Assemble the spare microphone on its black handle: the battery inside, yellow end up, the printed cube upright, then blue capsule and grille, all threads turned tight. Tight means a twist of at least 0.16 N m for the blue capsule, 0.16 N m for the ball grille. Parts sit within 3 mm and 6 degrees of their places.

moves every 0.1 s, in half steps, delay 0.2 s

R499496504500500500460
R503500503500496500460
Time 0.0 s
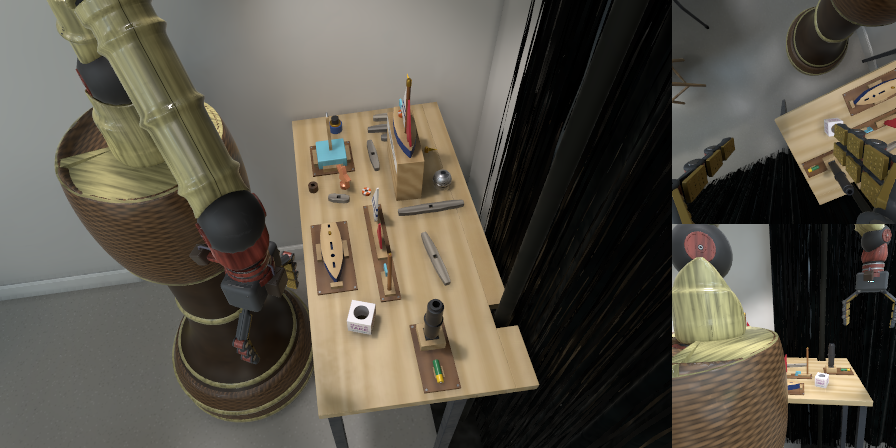C553 R462692344500600499530501595132e420548404

R512504503500490500460
R526514504500478500500
R542522503500464500500
R556532505500450500500
R569538504499440497460
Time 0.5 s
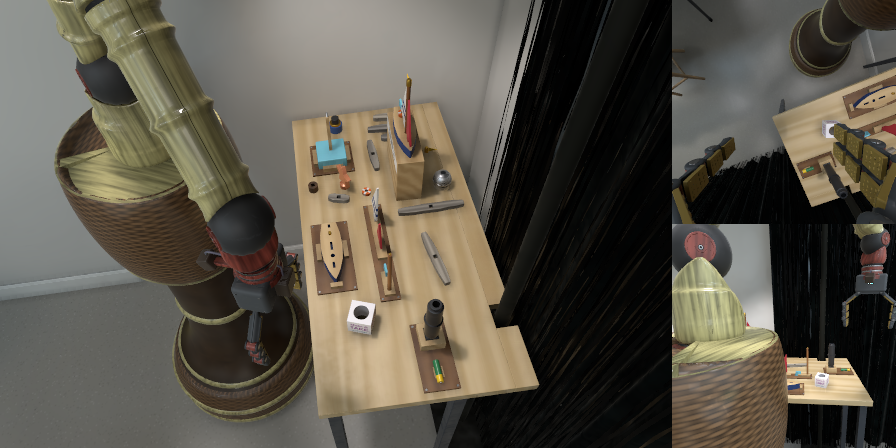C553 R467695344499600500516500599126e424550402

R575542506499436497460
R575544506501434498460
R575544506501434498460
R575542506501434498460
R575542506499434497460
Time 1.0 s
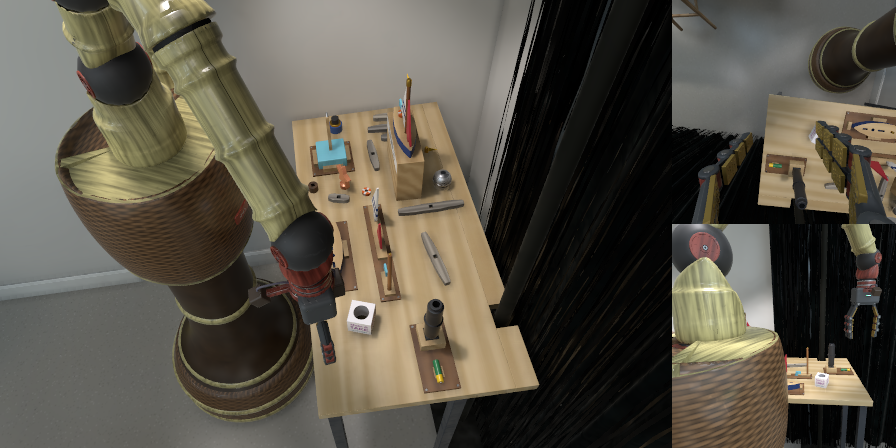C553 R486706344499600500461500592082e438561397

R575542506499432497460
R575544506500434496460
R578544505501434496463
R578544505501434498500
R576542504499434497500
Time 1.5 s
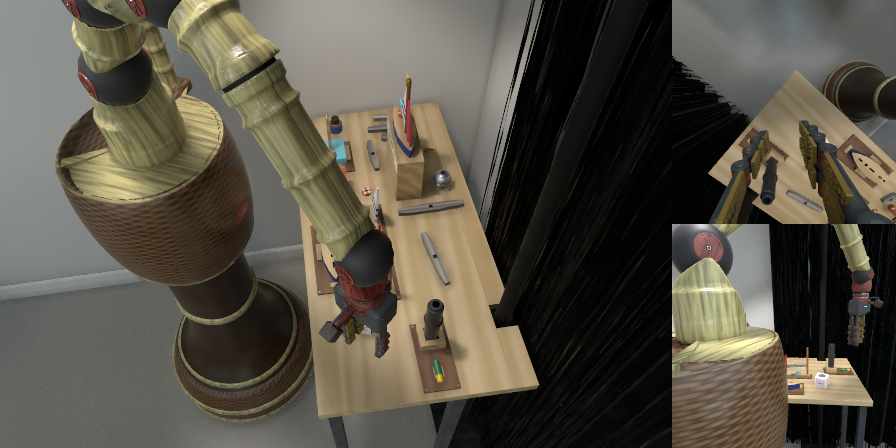C553 R504717345500600500420499560041e449571394

R575544506499436497500
R578548505499442497500
R580554505499452497500
R578562505499462497500
R569564504500470496500
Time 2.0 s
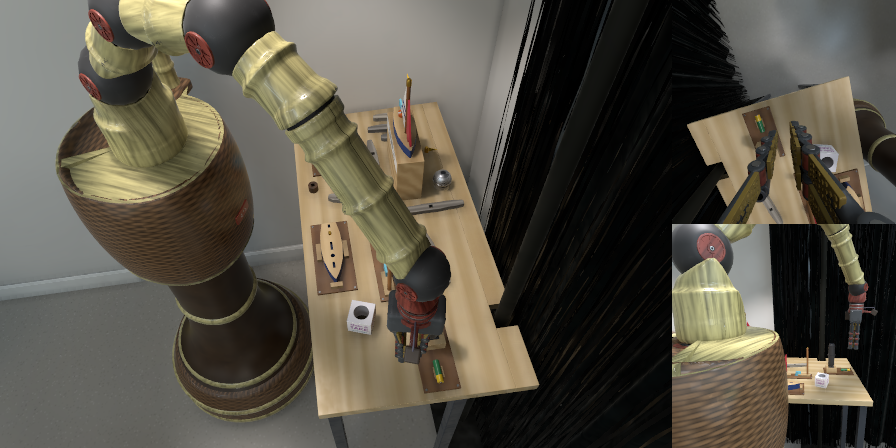C553 R526731345499600501400499505017e465590391

R557562503500480496500
R537550504499488497500
R518534503499494497500
R506516502
R499504502
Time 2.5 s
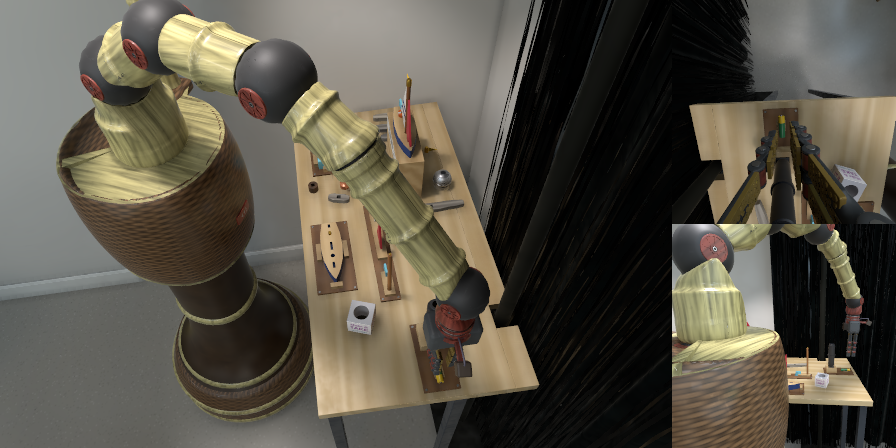C553 R540746346499600501401499487017e474607390

hold
hold
hold
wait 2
R497494503
R496492505
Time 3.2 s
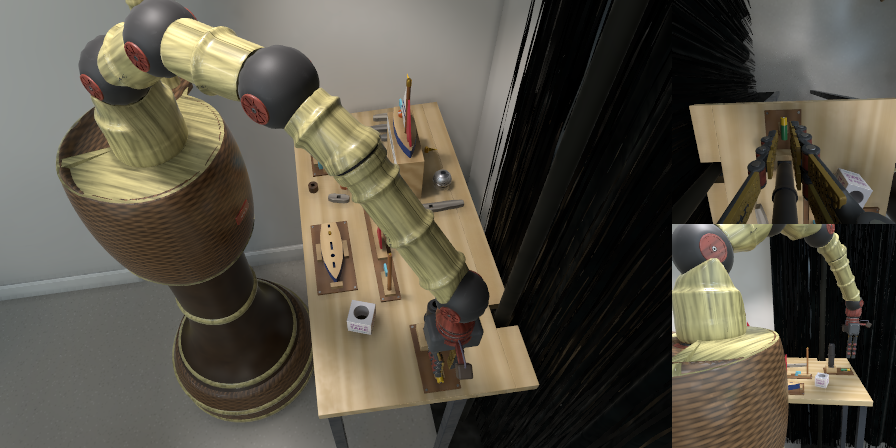C553 R540747346500600500401500488017e474608390

hold
hold
hold
R499510502
R499526502
R499554502
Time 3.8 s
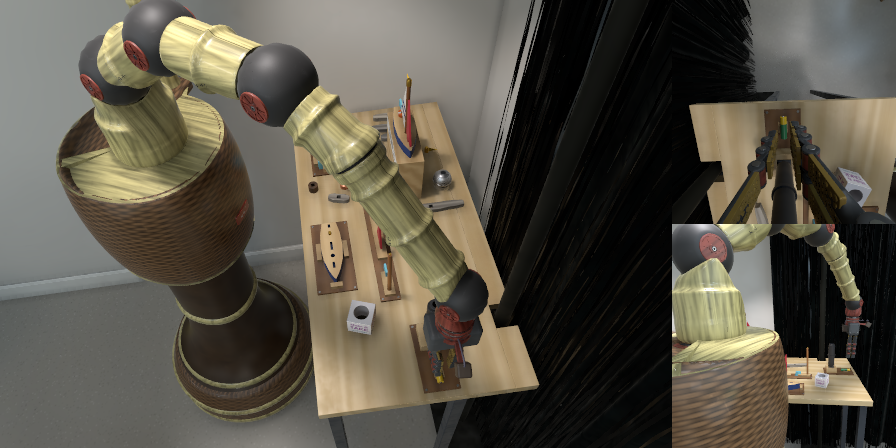C553 R540747346500600500401500488018e474608390

R499570502
R499574502
R499562502
R499542502
R497526503
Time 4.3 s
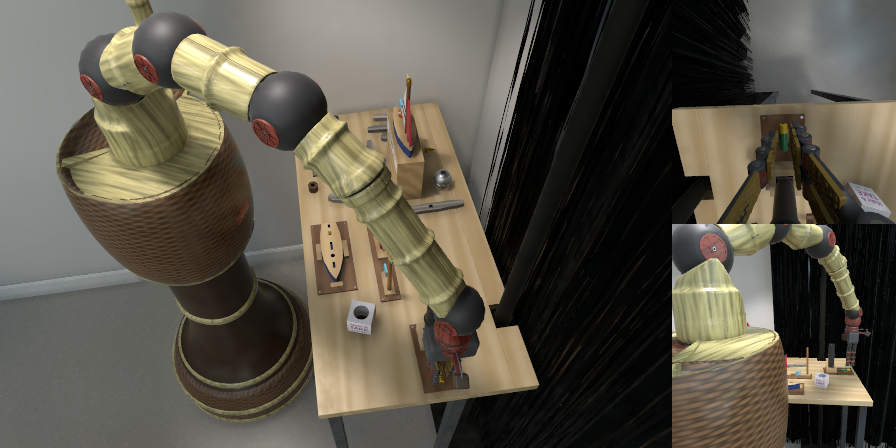C553 R540762346500600501401500488017e477622388

R499510502
R499504504
R497502503
hold
hold
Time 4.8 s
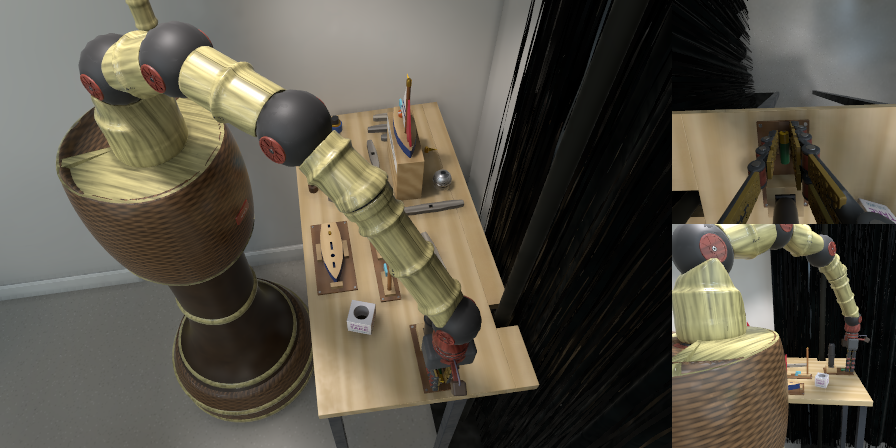C553 R540768346501600500401501488017e477625388

R497502503499500502491
R497502503499500502491
R497502503500500500491
hold
hold
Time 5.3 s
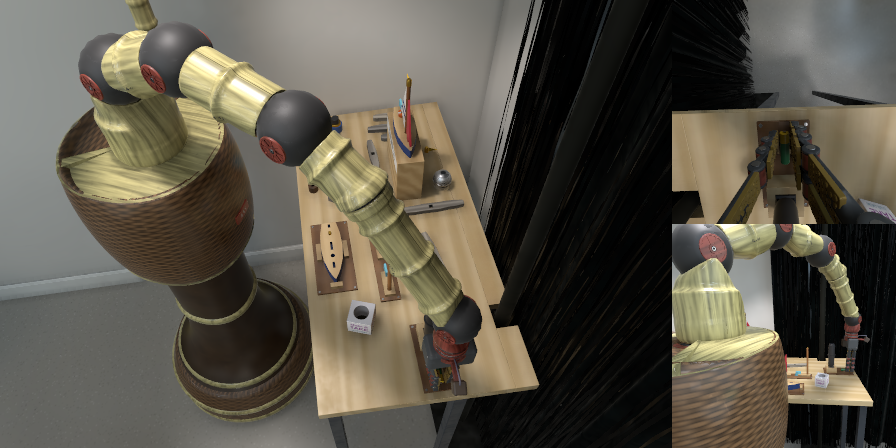C553 R540768346500600500401500488018e477625388

R499502504499500502493
R499502504500500500493
R497502503500500500493
hold
hold
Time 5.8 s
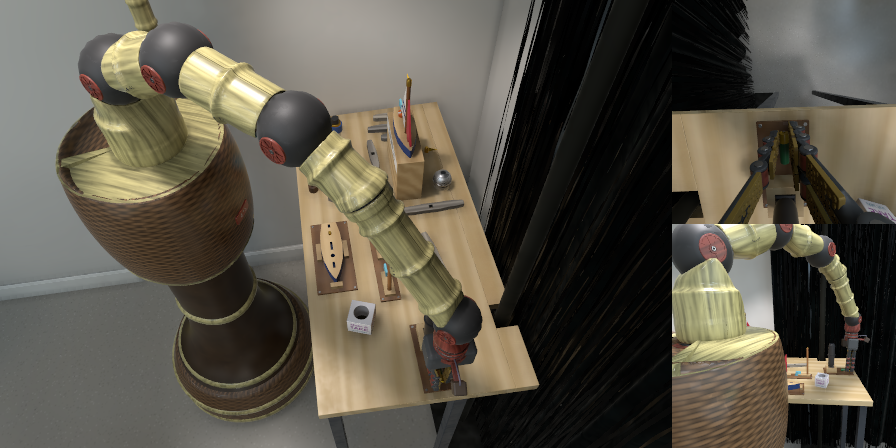C553 R540768346500600501401500488013e477625388

R497496503
R497490503
R497470501494502500500
R498444499487502499500
R500414500477500498500
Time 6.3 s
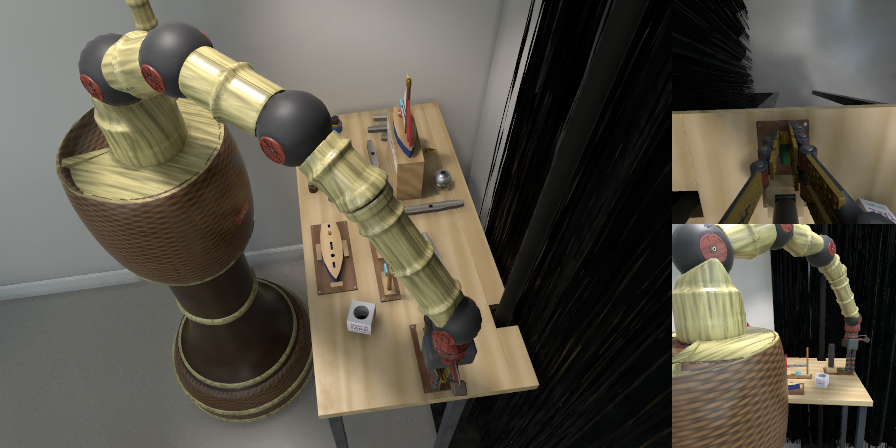C553 R540767346500600500401500488013e477623389

R498396499464500499500
R497386497453502499500
R496388499447504498500
R498398506443504497500
R497414518439504497500
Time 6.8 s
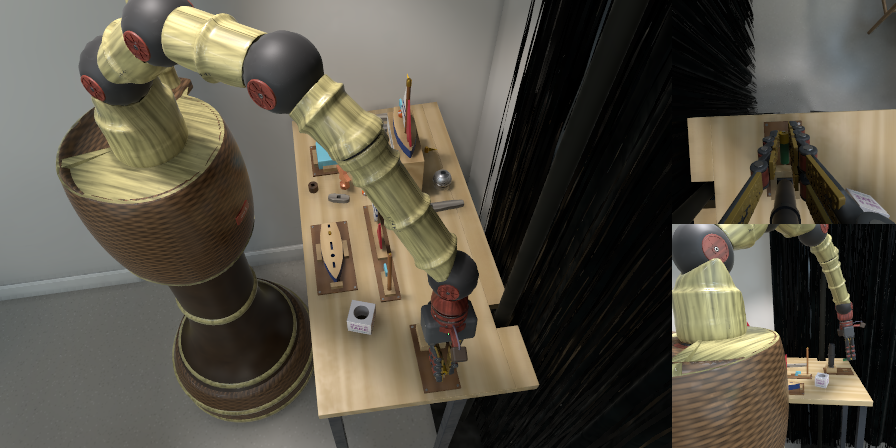C553 R540745345503596473401500489013e474599401

R496428531434504498500
R494442543429502496500
R495448552427502495500
R493452555425502494500
R494454558428504493500
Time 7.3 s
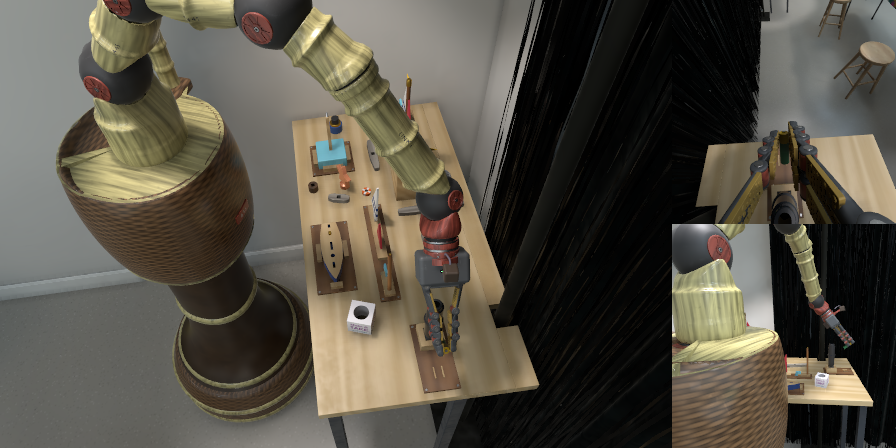C553 R539727352505569428400498492013e473598424

R494460560429504494500
R494468560436502494500
R490484558446502496500
R490496552457502496500
R490506541469502496500
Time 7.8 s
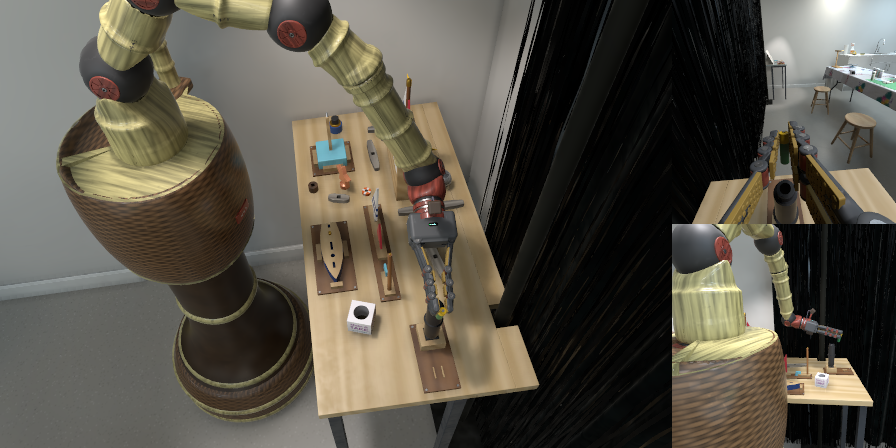C553 R538717367505519402400499495013e480617441

R492510527482500497500
R495508513492500499500
R495504502
hold
Re490522498
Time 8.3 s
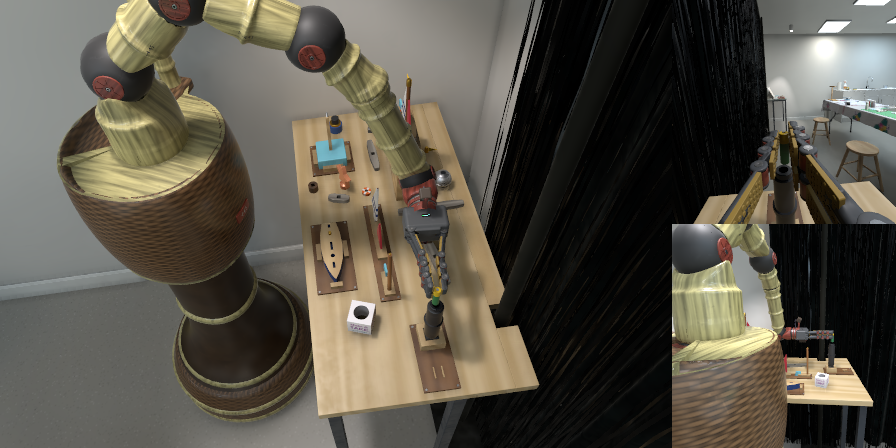C553 R537720375504500400400500496013e482628446

R498498499
hold
hold
R500500500
R502502501
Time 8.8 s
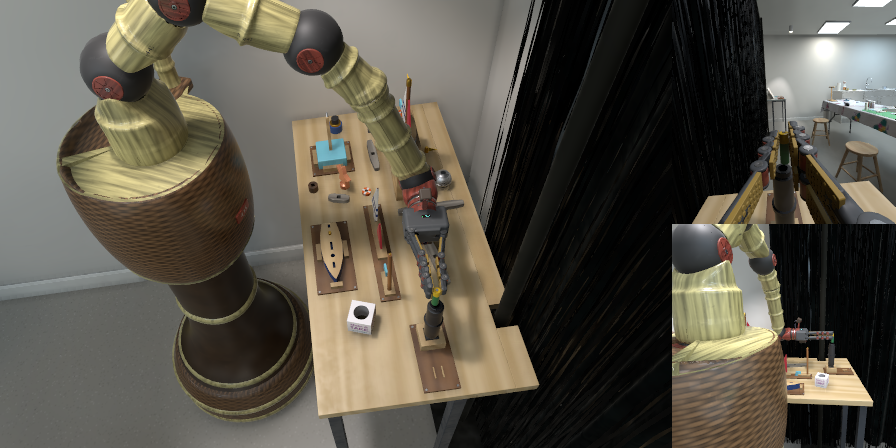C553 R537720375504500400400500496013e481629446

R502506501
R500510500
R497510501
R497508501
R498504499
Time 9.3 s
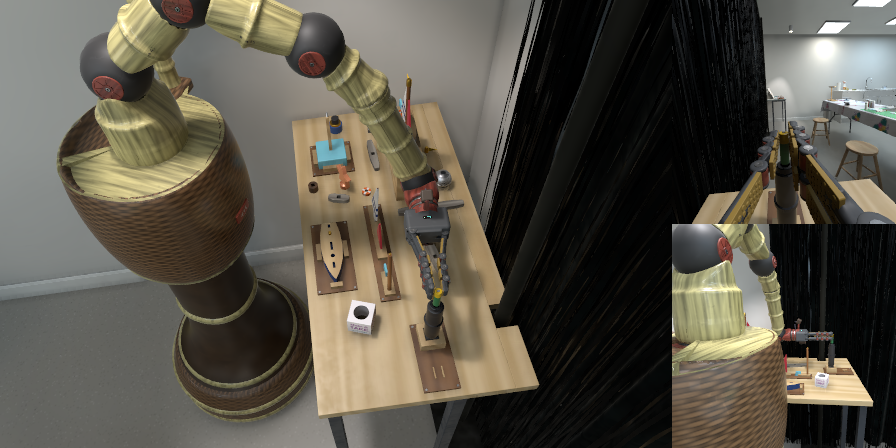C553 R538722375504500400400500496013e482632446

hold
hold
hold
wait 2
R497496497
hold
